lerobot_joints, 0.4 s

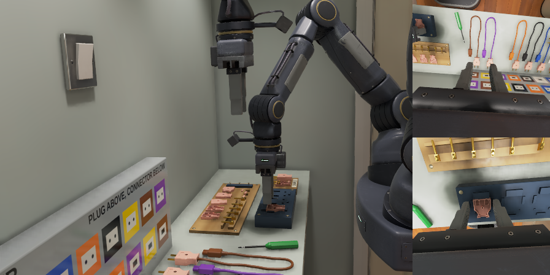R joints -26 44 7 106 -31 45 57, 394 1 66, 0 0 -100, 1 -100 0, 42. L joints -15 7 -9 87 -19 88 7, 413 270 327, -1 0 -100, 0 100 0, 30. Torso joints 515. Base. Camera 269 1054 417, 25 -95 -18, -97 -25 -5
{"right_j1.pos": -26.3, "right_j2.pos": 44.1, "right_j3.pos": 6.8, "right_j4.pos": 106.3, "right_j5.pos": -31.4, "right_j6.pos": 45.0, "right_j7.pos": 56.6, "right_grip.pos": 38, "left_j1.pos": -14.8, "left_j2.pos": 7.5, "left_j3.pos": -9.4, "left_j4.pos": 87.3, "left_j5.pos": -18.6, "left_j6.pos": 87.7, "left_j7.pos": 6.6, "left_grip.pos": 27, "t1.pos": 514.8, "forward.pos": 0.0, "left.pos": 0.0, "turn_left.pos": 0.0}

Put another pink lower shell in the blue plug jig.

{"right_j1.pos": -21.7, "right_j2.pos": 50.8, "right_j3.pos": 8.9, "right_j4.pos": 89.9, "right_j5.pos": -30.9, "right_j6.pos": 53.7, "right_j7.pos": 49.1, "right_grip.pos": 38, "left_j1.pos": -14.8, "left_j2.pos": 7.5, "left_j3.pos": -9.4, "left_j4.pos": 87.3, "left_j5.pos": -18.6, "left_j6.pos": 87.7, "left_j7.pos": 6.6, "left_grip.pos": 27, "t1.pos": 514.5, "forward.pos": 0.0, "left.pos": 0.0, "turn_left.pos": 0.0}
